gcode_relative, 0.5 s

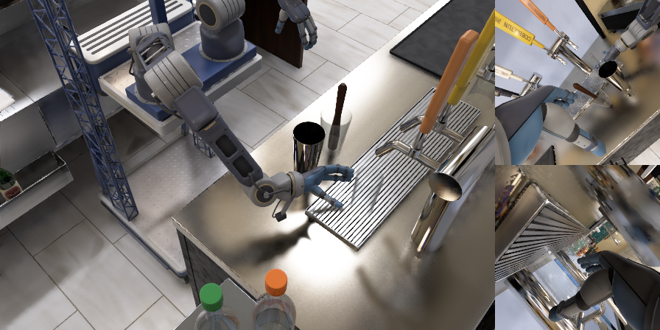R 852 -84 104, 93 36 -12, -37 92 -13, 81, tips 13 -11 103, 18 89 104, 4 90 105, -11 90 102. L 532 82 316, 0 0 -100, -100 0 0, 81, tips 13 10 103, 18 -89 104, 3 -89 105, -11 -90 102. Camera 1178 -746 1059, -45 45 -77, 72 69 -2

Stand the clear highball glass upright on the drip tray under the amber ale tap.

T1 G91 G1 X8.3 Y-76.6 Z28.4 A0.0 B0.0 C2.4 S80.6
